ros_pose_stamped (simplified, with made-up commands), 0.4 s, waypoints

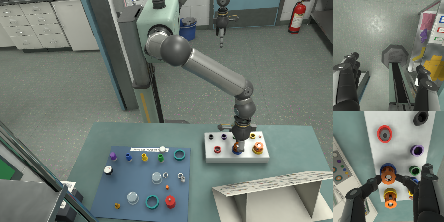R 448 -541 95, 1 1 -100, -7 100 1, 28, tips 0 -24 145, 23 84 143, 0 21 146, -23 78 145. L 380 155 236, 0 0 -100, 0 -100 0, 126, tips 0 76 145, 23 -74 147, 0 -74 147, -23 -74 147. Base. Camera 313 -1157 945, -19 68 -71, 98 14 -12
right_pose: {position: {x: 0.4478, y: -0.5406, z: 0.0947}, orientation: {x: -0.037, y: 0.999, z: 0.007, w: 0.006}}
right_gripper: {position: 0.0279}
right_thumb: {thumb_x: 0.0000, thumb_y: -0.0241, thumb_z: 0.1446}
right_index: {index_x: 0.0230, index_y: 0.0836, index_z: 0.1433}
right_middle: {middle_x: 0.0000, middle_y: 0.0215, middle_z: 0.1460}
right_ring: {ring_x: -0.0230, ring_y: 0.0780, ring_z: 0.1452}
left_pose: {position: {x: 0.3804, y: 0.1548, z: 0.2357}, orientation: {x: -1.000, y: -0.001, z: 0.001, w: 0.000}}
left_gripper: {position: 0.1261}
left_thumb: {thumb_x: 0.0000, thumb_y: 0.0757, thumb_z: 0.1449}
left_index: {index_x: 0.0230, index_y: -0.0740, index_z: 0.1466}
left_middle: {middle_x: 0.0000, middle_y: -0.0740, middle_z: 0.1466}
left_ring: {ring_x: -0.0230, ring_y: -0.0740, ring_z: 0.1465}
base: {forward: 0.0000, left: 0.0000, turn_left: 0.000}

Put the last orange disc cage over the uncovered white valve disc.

right_pose: {position: {x: 0.4474, y: -0.5406, z: 0.0938}, orientation: {x: -0.037, y: 0.999, z: 0.004, w: 0.001}}
right_gripper: {position: 0.0298}
right_thumb: {thumb_x: 0.0000, thumb_y: -0.0251, thumb_z: 0.1446}
right_index: {index_x: 0.0230, index_y: 0.0846, index_z: 0.1433}
right_middle: {middle_x: 0.0000, middle_y: 0.0227, middle_z: 0.1462}
left_pose: {position: {x: 0.3805, y: 0.1549, z: 0.2353}, orientation: {x: -1.000, y: -0.001, z: 0.001, w: 0.000}}
base: {forward: 0.0000, left: -0.0001, turn_left: 0.001}
